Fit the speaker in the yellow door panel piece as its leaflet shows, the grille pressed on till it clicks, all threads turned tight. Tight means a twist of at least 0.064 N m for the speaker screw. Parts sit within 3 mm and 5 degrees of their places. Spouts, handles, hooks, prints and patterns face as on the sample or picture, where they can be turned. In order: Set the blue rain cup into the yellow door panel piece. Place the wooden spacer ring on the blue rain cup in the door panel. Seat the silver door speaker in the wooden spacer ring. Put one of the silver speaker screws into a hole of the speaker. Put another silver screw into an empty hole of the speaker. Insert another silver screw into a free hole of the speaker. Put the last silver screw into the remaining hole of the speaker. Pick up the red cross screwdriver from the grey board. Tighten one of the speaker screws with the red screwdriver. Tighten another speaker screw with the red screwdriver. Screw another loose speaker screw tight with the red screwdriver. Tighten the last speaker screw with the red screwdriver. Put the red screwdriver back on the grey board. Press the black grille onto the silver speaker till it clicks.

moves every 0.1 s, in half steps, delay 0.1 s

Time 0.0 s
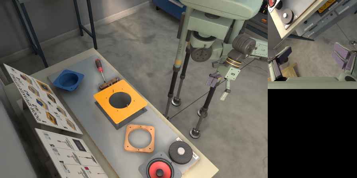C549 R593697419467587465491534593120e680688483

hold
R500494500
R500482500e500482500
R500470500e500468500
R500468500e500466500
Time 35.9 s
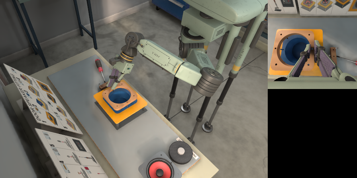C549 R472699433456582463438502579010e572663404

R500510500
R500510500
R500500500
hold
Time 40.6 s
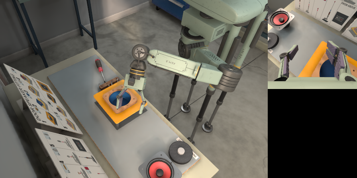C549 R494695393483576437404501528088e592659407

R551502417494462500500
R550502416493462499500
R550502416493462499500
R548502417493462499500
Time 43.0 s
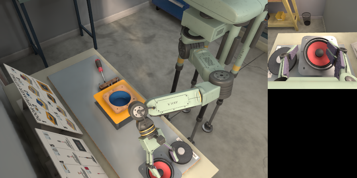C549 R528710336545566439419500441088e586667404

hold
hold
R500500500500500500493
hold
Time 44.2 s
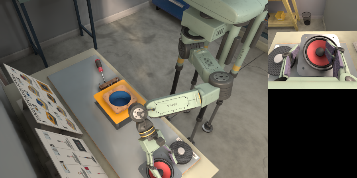C549 R528712336545566439419500441080e586668404

hold
hold
hold
hold
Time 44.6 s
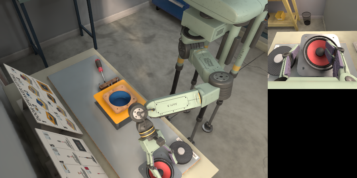C549 R528712336545566439419500441080e586668404

hold
hold
R500498500
R500490500
R500478500
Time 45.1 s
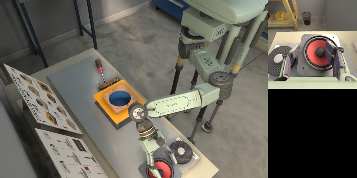C549 R528712336545566439419500441080e586668404

R500462500499500502500
R500462500
R500468500
R499480502
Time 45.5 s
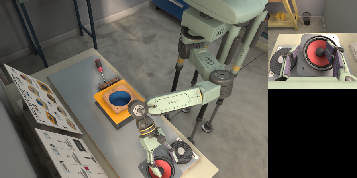C549 R528706336545566440419500441080e586665404

hold
R499496502
R500498500
hold
R499492502499502502500
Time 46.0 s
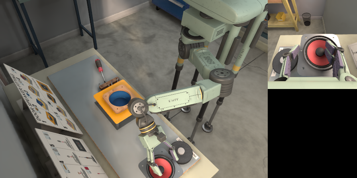C549 R528704336545566439419500441080e586664405

R496480507499504502500
R489472522500512500500
R476474543500524500500
R466478558500532500500
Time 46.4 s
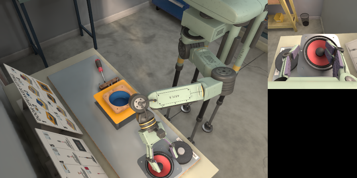C549 R526700339541566437416500446080e587662405

R462478565500536500500
R461478569500538500500
R461478569500538500500
R459478571500540500500
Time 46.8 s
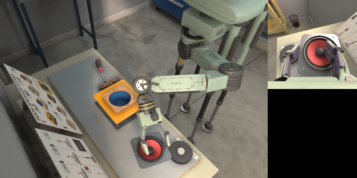C549 R519696353522566428404500471080e594659408

R461478569500540500500
R459478571500540500500
R459476571502538501500
R458478569502538501500
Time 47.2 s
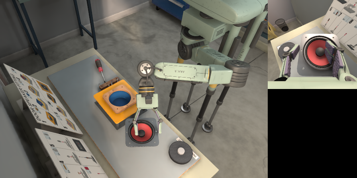C549 R511692368501565424400501499080e600656410

R458478569500540500500
R459478571500540500500
R459478571500540500500
R459478571502540501500
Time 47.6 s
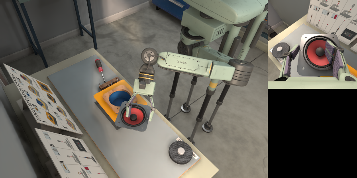C549 R502688383480566427404501528080e603656411

R461478569502540501500
R459476571500540503500
R459476571499540502500
R458478572500540500500
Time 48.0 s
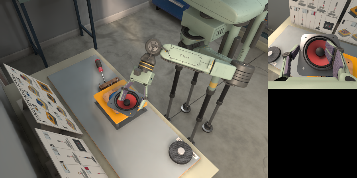C549 R494684398460566436416501554080e604658411

R458478572500540500500
R463490566502536501500
R472514553502530501500
R481538534500520500500
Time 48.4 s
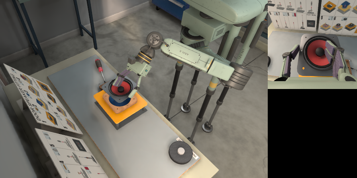C549 R486681412445566449433501574080e602660410

R490554518500510500500
R496562507
R502564501
R503558500
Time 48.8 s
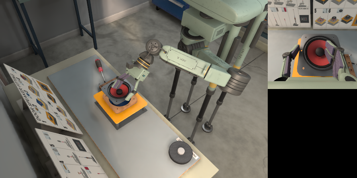C549 R484693415442566453438502579080e602666408

R502544501
R502528501
hold
hold
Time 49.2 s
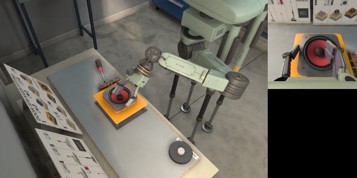C549 R484702415442566453438502579080e602671407

R500496500
hold
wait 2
R500500500502500501500
R500504500
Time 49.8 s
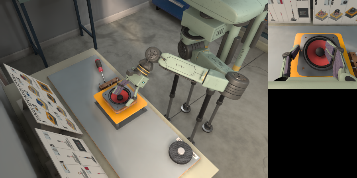C549 R484702415442566453438502579080e602671407

R501506498502502501500
R502506501
R502508501
R500510503
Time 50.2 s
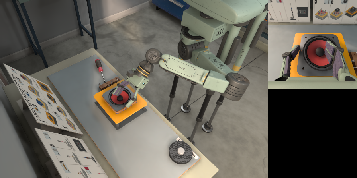C549 R484703415441566454439501579080e603672407

R500510500
R498510499
hold
R500504500
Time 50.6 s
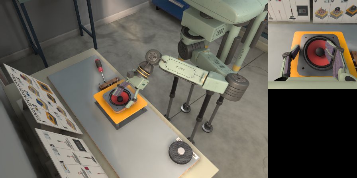C549 R484705415441566454439501579080e603673406

R500500500500500500500
hold
hold
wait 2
R500500500500500500510
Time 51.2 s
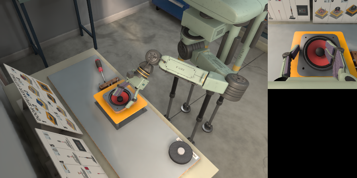C549 R484705415441566454439501579080e603673406

hold
hold
hold
hold
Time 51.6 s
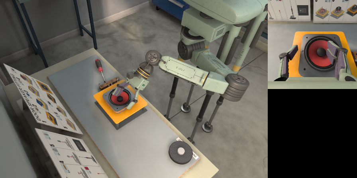C549 R484705414441566453439501579089e603673406

hold
hold
hold
R500488500
R500474500
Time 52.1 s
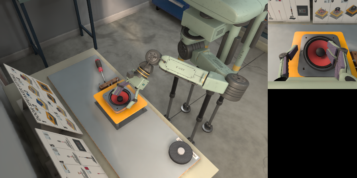C549 R484705415441566454439501579090e603673406

R500456500
R500446503
R494446513505494494500
R488454529512488486460
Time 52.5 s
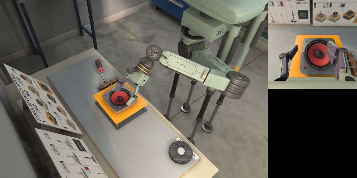C549 R484697415441566454439501579090e602669407

R477484557522480474460
R468510579532472467460
R464522590537468466460e344468499
R464524593539468468460e350496502
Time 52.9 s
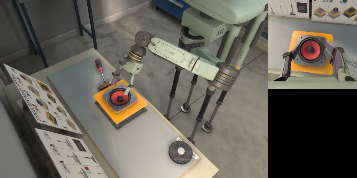C549 R480692426459581458429500571075e583656407

R464524593543468469460e366502510
R464524593543468472462e385502519
R466530587542470476500e408510518
R470538577538474480500e432512515
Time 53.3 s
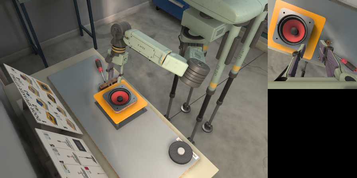C549 R473697446487597478414500552039e555655410

R477548554529482488500e458520506
R487556534518490495500
R494550516510496498500
R498536506504498498500
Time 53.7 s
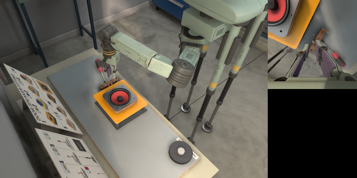C549 R468707458499600498408500539020e544659411

R499518502
hold
hold
hold
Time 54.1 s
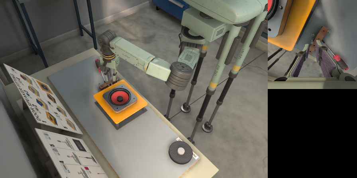C549 R468712459500600500408500538020e544661411

R501508498
R501518498
R500522497
R500518500
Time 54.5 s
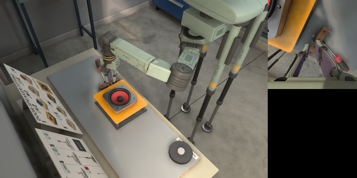C549 R468714459500600500408500538020e544662410

R500510500
hold
hold
R500500500499500502488
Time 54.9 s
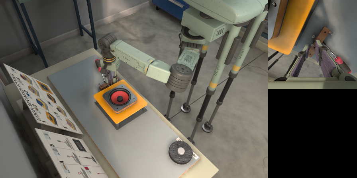C549 R468716459500600500408500538020e544663410

hold
R500500500500500500500
hold
hold
